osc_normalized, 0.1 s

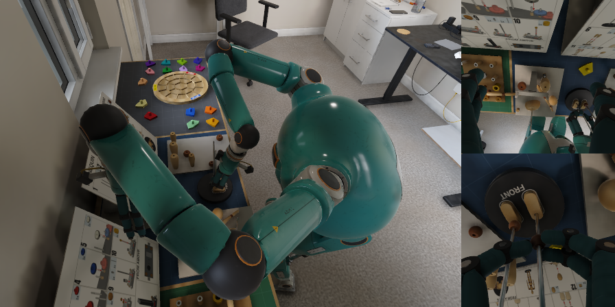R 359 72 84, 38 2 -92, 2 100 3, 9, tips 0 -15 129, 12 11 130, -12 11 131. L 500 322 289, 0 0 -100, 36 -93 0, 126, tips 0 75 145, 12 -74 147, -12 -74 147. Base. Camera 258 621 822, 7 -68 -73, -99 -14 4

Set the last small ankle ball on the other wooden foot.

[-0.001, 0.003, -0.070, 0.000, 0.000, 0.000, 0.91, 0.000, 0.000, 0.000, 0.000, 0.000, 0.000, 0.000, 0.000, 0.000, 0.000, 0.000, 0.000, 0.000, 0.000, 0.000, -1.00, 0.000, 0.000, 0.000, 0.000, 0.000, 0.000, 0.000, 0.000, 0.000, 0.000, 0.000, 0.000]
